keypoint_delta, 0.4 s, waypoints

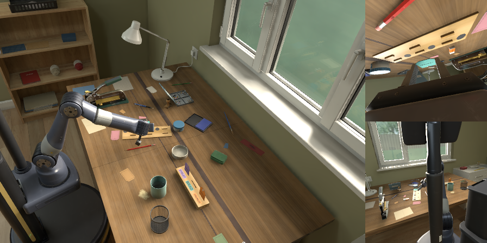R -158 1103 1186, -3 67 74, -100 0 -4, 47. Base. Camera 1929, 4 66 75, 100 -5 0

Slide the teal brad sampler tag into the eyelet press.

R426459488546500473570500511 B500500500
